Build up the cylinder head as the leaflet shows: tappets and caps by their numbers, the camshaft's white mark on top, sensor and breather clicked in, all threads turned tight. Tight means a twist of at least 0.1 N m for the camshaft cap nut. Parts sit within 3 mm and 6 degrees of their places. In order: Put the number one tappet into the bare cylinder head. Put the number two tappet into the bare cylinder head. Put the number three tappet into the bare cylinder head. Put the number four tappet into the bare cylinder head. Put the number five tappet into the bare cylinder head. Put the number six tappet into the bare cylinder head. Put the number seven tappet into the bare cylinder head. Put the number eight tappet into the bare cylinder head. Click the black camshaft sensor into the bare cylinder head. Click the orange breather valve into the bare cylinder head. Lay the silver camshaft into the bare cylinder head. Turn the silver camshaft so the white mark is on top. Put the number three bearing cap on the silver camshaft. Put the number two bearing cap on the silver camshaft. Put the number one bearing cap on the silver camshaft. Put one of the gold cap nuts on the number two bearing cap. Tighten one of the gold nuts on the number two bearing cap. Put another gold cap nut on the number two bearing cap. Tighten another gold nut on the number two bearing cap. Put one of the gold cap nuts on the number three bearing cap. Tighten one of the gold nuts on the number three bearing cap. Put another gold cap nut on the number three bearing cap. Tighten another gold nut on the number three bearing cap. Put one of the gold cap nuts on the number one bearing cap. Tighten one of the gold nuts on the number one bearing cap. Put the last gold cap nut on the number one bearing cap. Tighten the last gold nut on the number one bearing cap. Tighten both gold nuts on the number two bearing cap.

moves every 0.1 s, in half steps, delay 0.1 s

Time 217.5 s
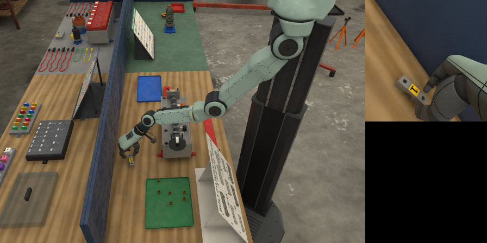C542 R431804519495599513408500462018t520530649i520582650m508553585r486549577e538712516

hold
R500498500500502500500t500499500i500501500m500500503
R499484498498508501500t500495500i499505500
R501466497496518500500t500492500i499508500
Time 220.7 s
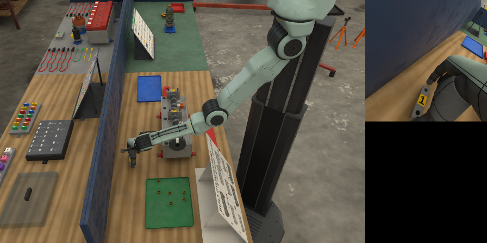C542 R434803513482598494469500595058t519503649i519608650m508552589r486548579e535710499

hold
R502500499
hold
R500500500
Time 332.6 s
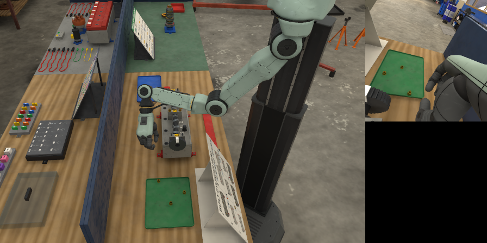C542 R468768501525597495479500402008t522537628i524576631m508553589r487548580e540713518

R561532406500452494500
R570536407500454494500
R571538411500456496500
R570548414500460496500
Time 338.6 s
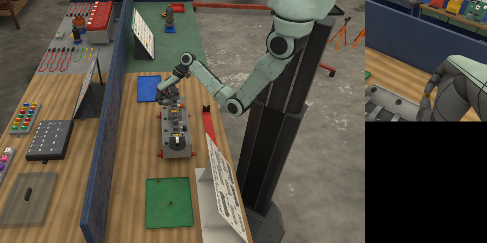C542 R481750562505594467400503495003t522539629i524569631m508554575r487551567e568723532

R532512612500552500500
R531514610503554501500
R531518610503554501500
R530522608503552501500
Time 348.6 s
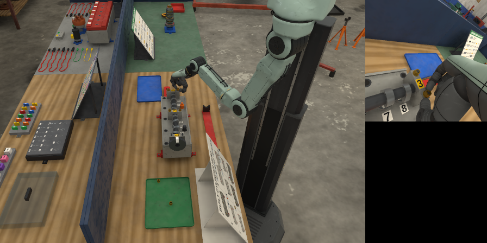C542 R497765614500600501432499573008t522538629i523578632m508553589r487548580e575725531

R463500503
R455500466
R477498451
R506500453t509503500
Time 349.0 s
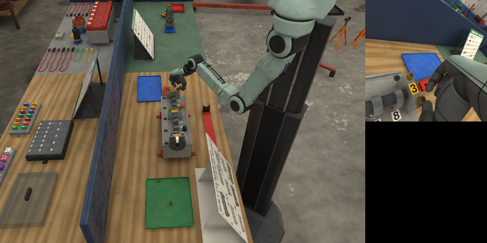C542 R493765618500600500433500574009t513536629i524575631m508553589r487548580e572723534

R531502491t508504499
R544502530t501501500
R525500548
R491500540
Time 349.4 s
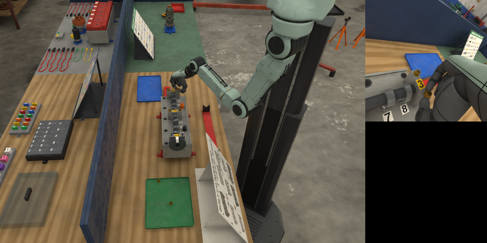C542 R496765614500600501432499573007t524538629i523577632m508553589r487548580e575725531

R463498503
R453500466
R477500451
R508502452
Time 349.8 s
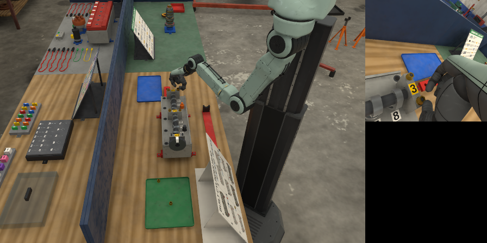C542 R493765618500600500433500574009t513536629i524575631m508553589r487548580e571723534

R530502489t509504498
R543502529t502501499
R525502548
R492500541t498500500
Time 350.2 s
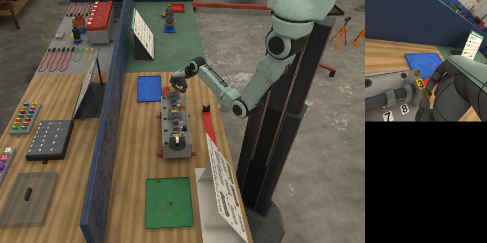C542 R496765614500600501432499573008t524538628i523577632m508553589r487548580e575725531

R461498504
R453500466
R479500450
R507502450
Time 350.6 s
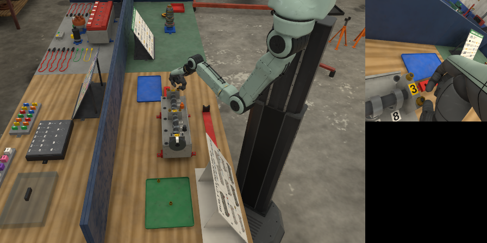C542 R493765618500600500433500574007t513538628i524575631m508553589r487548580e571723534

R529502480t511502500
R542500525t504501500
R522502547t501500500
R490502540
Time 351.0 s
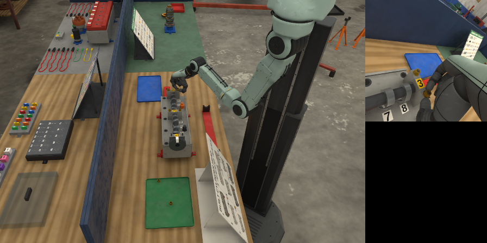C542 R497765614500600501432499573008t522538628i523578632m508553589r487548580e575725531

R464498505
R453498466
R478500448
R504500447t509501500
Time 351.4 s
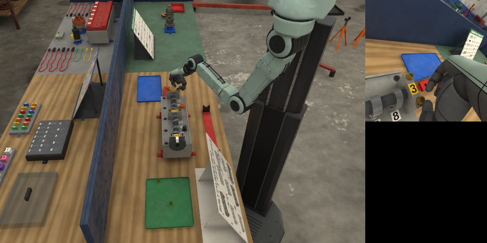C542 R493765618500600500433500574008t513537628i524575631m508553589r487548580e571723534

R505502462t511502500
R503500486
R503500501t501500500
hold
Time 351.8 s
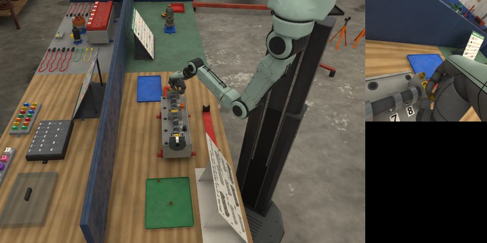C542 R493765610500600501432499574007t523538629i524575631m508553589r487548580e574725529

hold
hold
R501500497
R502500499
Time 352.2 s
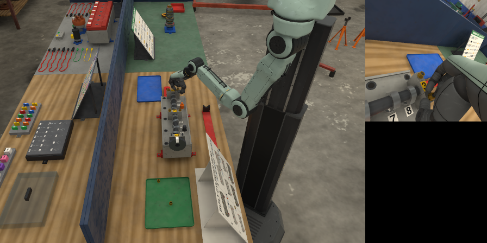C542 R493765611500600500432500574007t523538629i524575631m508553589r487548580e574725529

hold
hold
hold
hold
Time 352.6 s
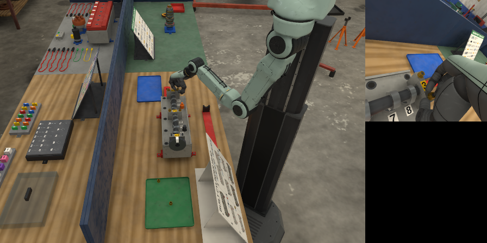C542 R494765611500600500432500574007t523538629i524575631m508553589r487548580e574725529

R524498519
R541498540
R525500550
R491500538
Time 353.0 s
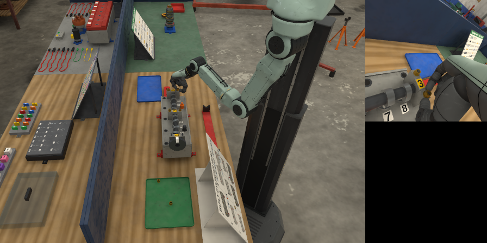C542 R497765615500600500432500573008t523538629i523578632m508553589r487548580e575725531

R463500503
R451500467
R477500451
R506502455t509502500
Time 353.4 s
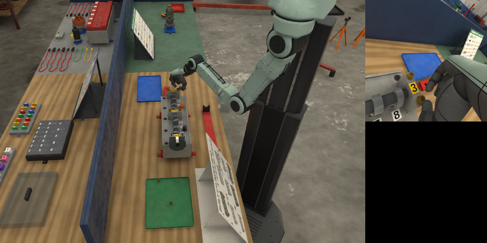C542 R493765617500600500433500574009t514536629i524575631m508553589r487548580e572723534

R533502492t505503499
R544500530t501501500
R525500550
R492500541
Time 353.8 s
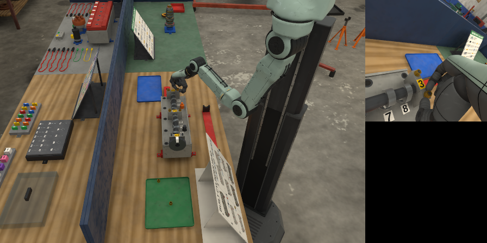C542 R496765614500600501432499573008t523538629i523578632m508553589r487548580e575725531

R463498503
R452500465t499500500
R477500451
R506502455t509502500
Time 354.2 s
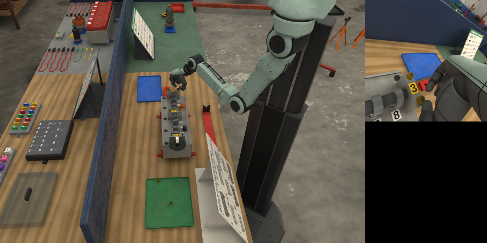C542 R493765617500600500433500574009t514536629i524575631m508553589r487548580e572723534

R533504492t506503499
R544500530t502501500
R526500552t500500499
R505500554
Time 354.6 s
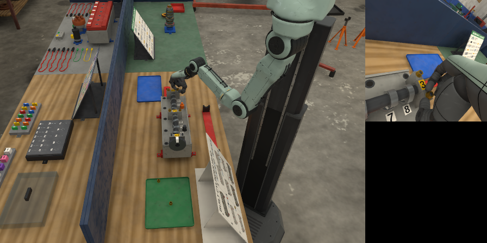C542 R495765612499600500431499573007t523538629i525577631m508553589r487548580e575725530

R475498514
R459498471
R476500447t501500501
R504500447t508500501
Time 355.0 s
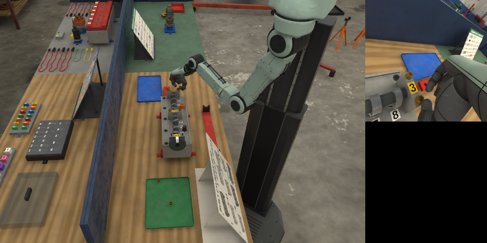C542 R493765618500600500433500574007t515538628i524575631m508553589r487548580e572723534

R527502475t513498502
R540498515502500499500t508498501
R519500540t501500500
R490502540t499500500
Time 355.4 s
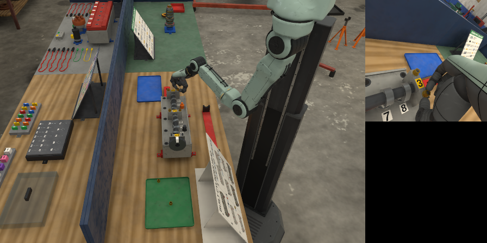C542 R497765614500600501432499573008t524538629i523578632m508553589r487548580e575725531

R462500508
R454500468t499500500
R478498448
R508500448
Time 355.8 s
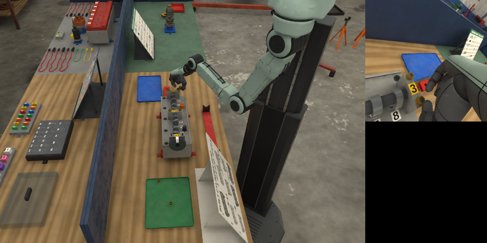C542 R493765618500600500432500574008t513537629i524575631m508553589r487548580e572723534

R529502474t511500500
R541500523t504501500
R523502549t501500500
R495502544i500496498
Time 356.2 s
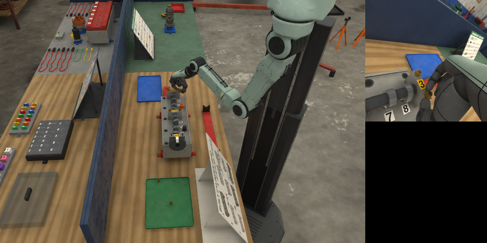C542 R496765614500600501432499573008t522538629i523578632m508553589r487548580e575725530

R467498508t499500500
R455500466
R476500447
R507500450i500500501
